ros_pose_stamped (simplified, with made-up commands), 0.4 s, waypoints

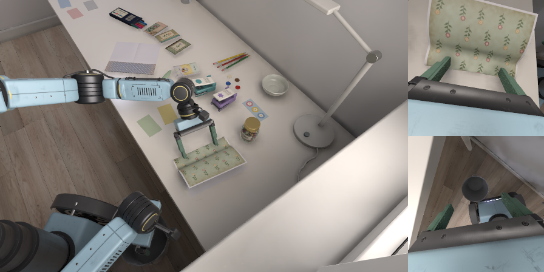R 449 120 -9, 0 0 -100, 0 -100 0, 110. L 536 409 17, 37 -49 -79, -80 -61 0, 110. Camera 597 0 758, -6 53 -85, 98 18 4
right_pose: {position: {x: 0.4489, y: 0.1198, z: -0.0088}, orientation: {x: 1.000, y: 0.000, z: 0.000, w: 0.000}}
right_gripper: {position: 0.1100}
left_pose: {position: {x: 0.5362, y: 0.4091, z: 0.0166}, orientation: {x: 0.847, y: -0.420, z: 0.293, w: 0.145}}
left_gripper: {position: 0.1097}

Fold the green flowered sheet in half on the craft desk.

right_pose: {position: {x: 0.4489, y: 0.1201, z: -0.0091}, orientation: {x: 1.000, y: 0.000, z: 0.000, w: 0.000}}
left_pose: {position: {x: 0.5395, y: 0.4168, z: 0.0490}, orientation: {x: 0.860, y: -0.392, z: 0.296, w: 0.136}}
left_gripper: {position: 0.1098}
